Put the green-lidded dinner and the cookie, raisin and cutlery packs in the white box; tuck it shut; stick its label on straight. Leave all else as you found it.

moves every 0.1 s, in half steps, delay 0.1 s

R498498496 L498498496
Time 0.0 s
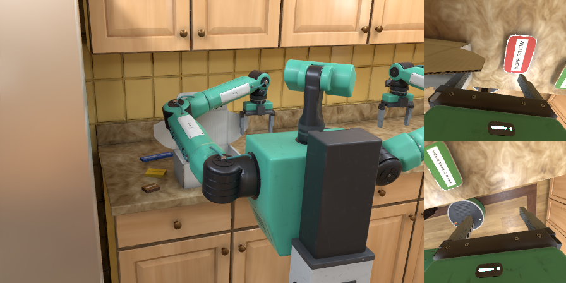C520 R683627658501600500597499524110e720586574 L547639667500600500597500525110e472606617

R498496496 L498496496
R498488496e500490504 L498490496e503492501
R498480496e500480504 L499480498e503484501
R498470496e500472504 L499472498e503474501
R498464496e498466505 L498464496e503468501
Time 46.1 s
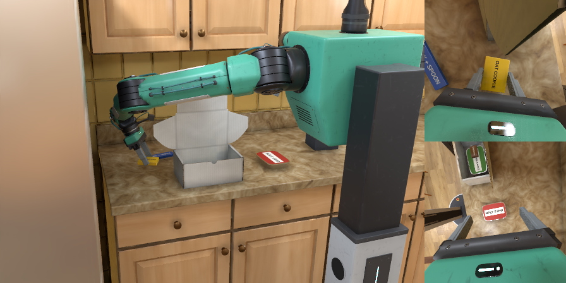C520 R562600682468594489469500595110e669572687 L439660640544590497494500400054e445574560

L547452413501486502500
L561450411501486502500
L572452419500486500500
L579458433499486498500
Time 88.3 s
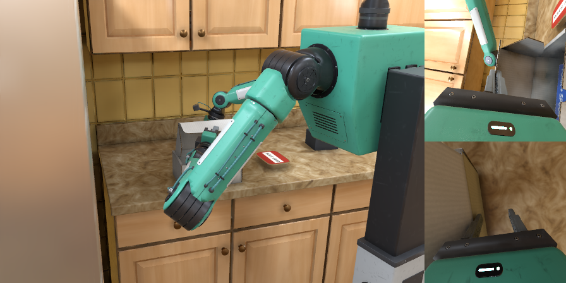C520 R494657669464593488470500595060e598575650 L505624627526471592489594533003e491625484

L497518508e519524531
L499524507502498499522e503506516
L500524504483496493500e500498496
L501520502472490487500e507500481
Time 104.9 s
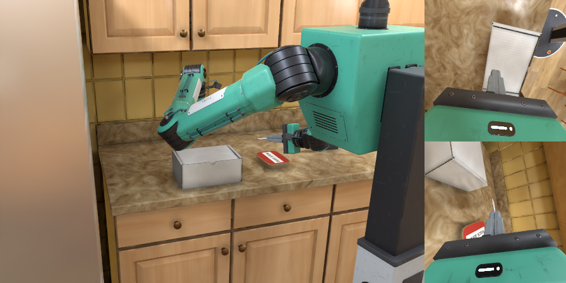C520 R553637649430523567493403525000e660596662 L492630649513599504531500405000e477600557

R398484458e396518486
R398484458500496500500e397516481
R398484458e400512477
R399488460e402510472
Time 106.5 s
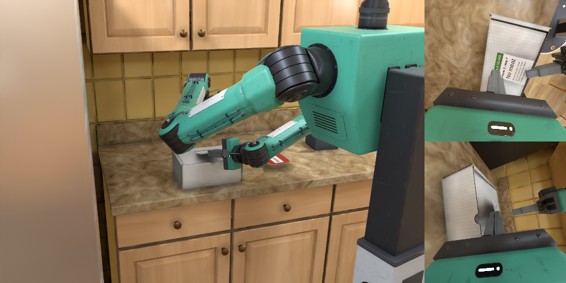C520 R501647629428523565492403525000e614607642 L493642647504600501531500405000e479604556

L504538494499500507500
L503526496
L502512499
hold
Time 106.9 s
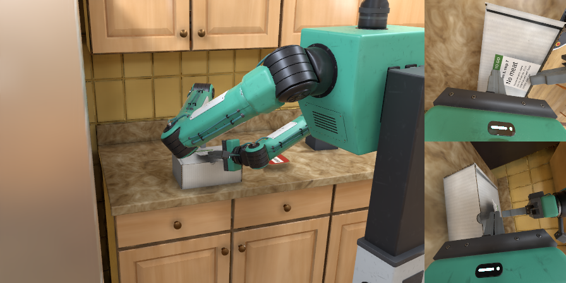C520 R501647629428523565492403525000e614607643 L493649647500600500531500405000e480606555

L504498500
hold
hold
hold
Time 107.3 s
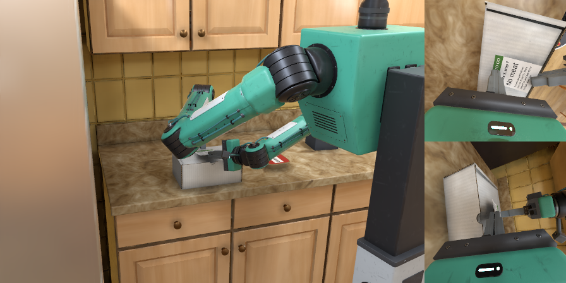C520 R501647629428523565492403525000e614607643 L493649647500600500531500405000e480606555

R504498500 L504496500
hold
R506498499 L504496500
hold
hold
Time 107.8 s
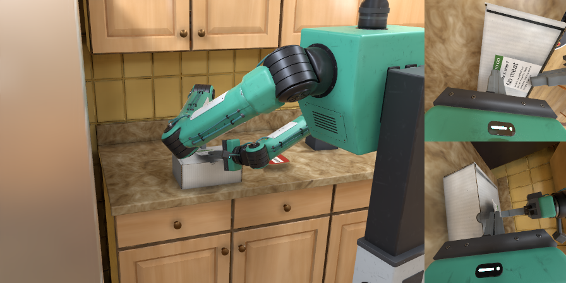C520 R502647629428523565492403525000e614607643 L493649647500600500531500405000e480606555

R502498499
L504500500
L508506498500502500500
L510510497
L508512498500502500500
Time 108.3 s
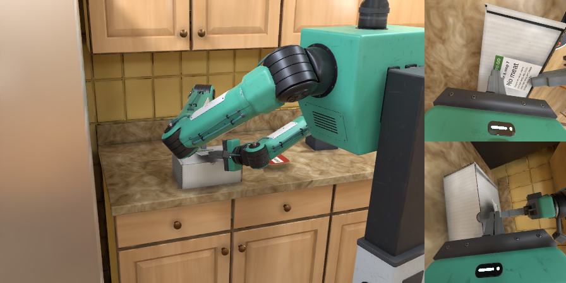C520 R502647629428523565492403525000e614607643 L494650647500600500530500405000e481606555

L504510500
L504508498
L504506498
hold
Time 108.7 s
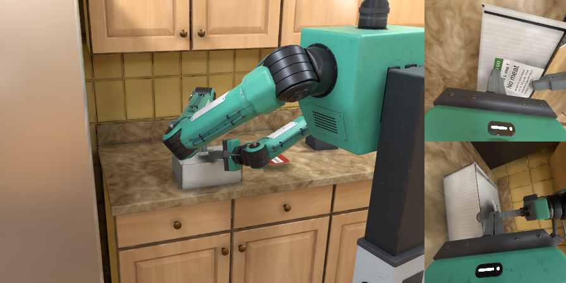C520 R502647629428523565492403525000e614607643 L494652647500600500530500405000e481607555

hold
hold
R504498498500500500513
hold
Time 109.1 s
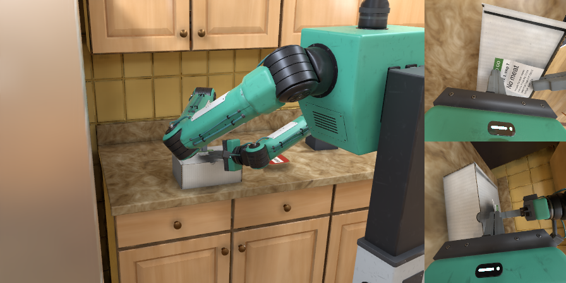C520 R502647629428523565492403525000e614607643 L494652647500600500530500405000e481607555

hold
hold
R504498494 L504502498
R508498476
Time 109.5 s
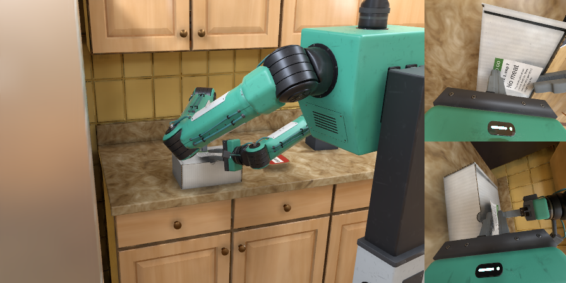C520 R502647629428523565492403525013e614608643 L494652647500600500530500405000e481607555

R516496459
R519496451e494510487
R518502454e491510486
R514514460
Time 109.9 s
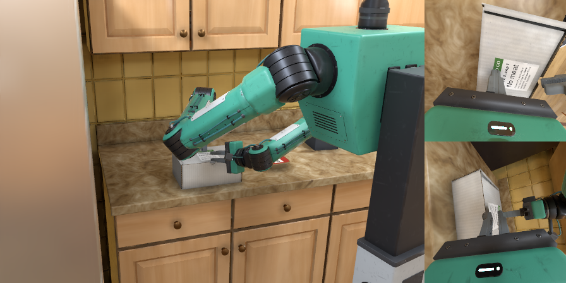C520 R504647621428523565492403525013e613610640 L494652647500600500530500405000e481607555

R511526472
R506534486
R504534498
R501526506
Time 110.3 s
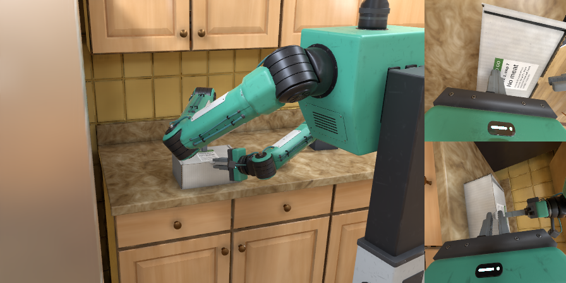C520 R506653616428523565492403525013e613614636 L494652647500600500530500405000e481607555

R499516507
R502506504
R503500501
hold
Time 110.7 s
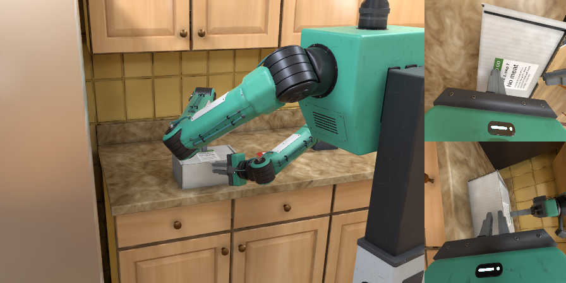C520 R505656617428523565492403525013e614614636 L494652647500600500530500405000e481607555

R503498501
L505502491
L510504480
L513504467
L514504460
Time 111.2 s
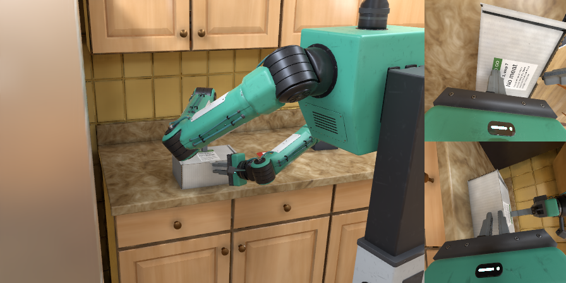C520 R505656617428523565492403525013e614614636 L495652645500600501530501405000e480608552

L513504458
L516504459
L515504462
L516504464
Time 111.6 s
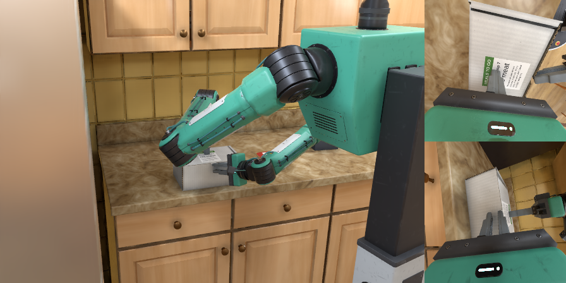C520 R505656617428523565492403525013e614614636 L497652638500600501530501405000e478610546

L515504462
L517504461
L515504462
L515504466
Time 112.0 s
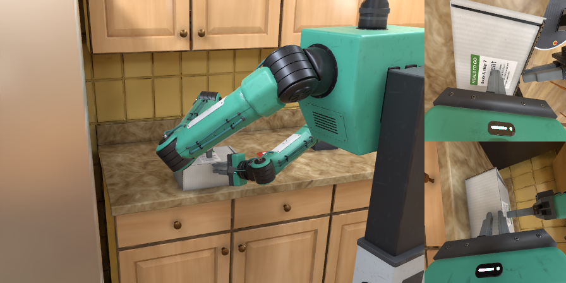C520 R505656617428523565492403525013e614614636 L500653631500600501530501405000e477611540

L511504472
hold
hold
hold
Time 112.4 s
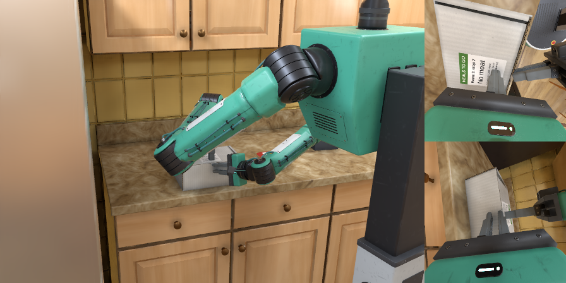C520 R505656617428523565492403525013e614614636 L501653627500600501530501405000e477612537

hold
L505502491
L507504483
L507504479
L508504480
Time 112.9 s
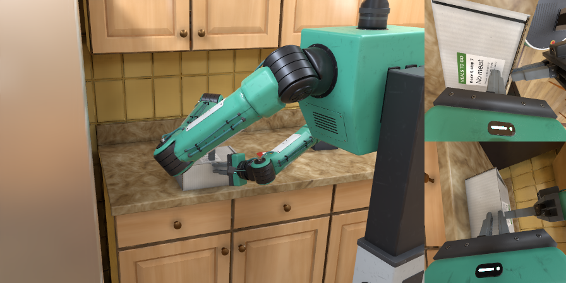C520 R505656617428523565492403525013e614614636 L502653625500600501530501405000e476612536

L506502486
hold
L505502496
hold
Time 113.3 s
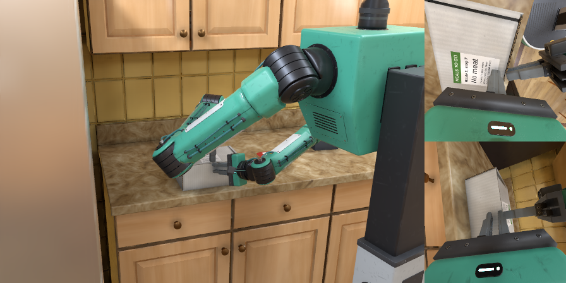C520 R505656617428523565492403525013e614614636 L502653623500600501530501405000e476612535

R504498498 L504500498
R509496482e496500497 L501480497
R519492462501500502540e497504493 L498452496498500501540
R536470454501500502540e504502500 L487422495500500500540e466450512
R551448458500500500540e518498514 L478404491500500500540e442414508
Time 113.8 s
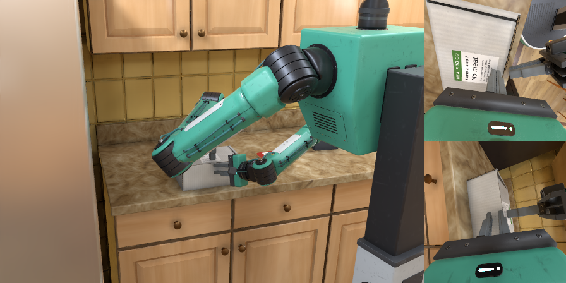C520 R508655612427522565492403524036e614615635 L502647623500600500530500405021e473608536

R561432466500500500533e522492523 L468396489500500500540e434394505
R562432472e522492523 L466398490500500500530e444402503
R550444480e516492519 L472416492e460420499
R535460485e510494511 L483440493e478450500
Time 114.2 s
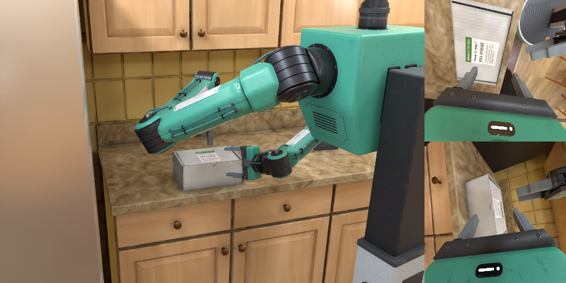C520 R519642606427523565492403525080e618614639 L495627621500600501530501405080e461589535

R520478490e504496505 L491466495
Re501500502
hold
hold
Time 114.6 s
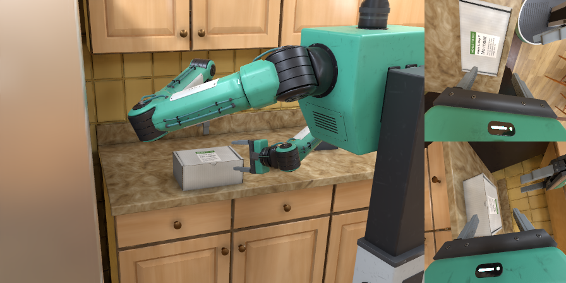C520 R522638604427522565492403524080e618613640 L492621620500600501530500405080e460586535

hold
hold
hold
L504498498
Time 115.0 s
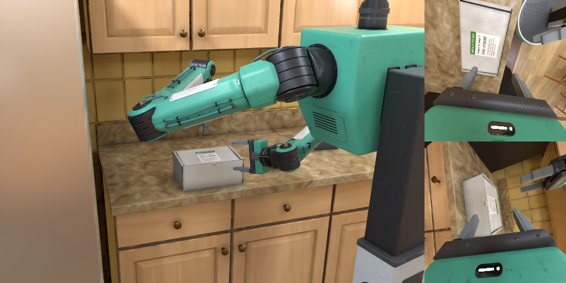C520 R522638604427522565492403524080e618613640 L493621620500600500530500405080e460586535

hold
hold
hold
hold
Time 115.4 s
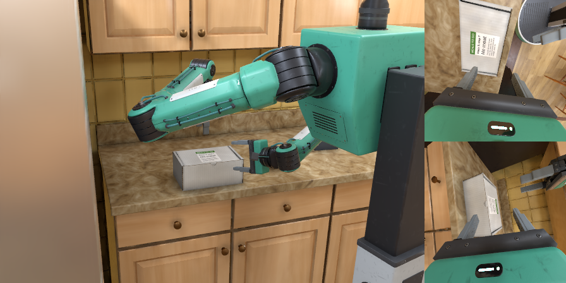C520 R522638604427522565492403524080e618613640 L493621620500600500530500405080e460586535

done
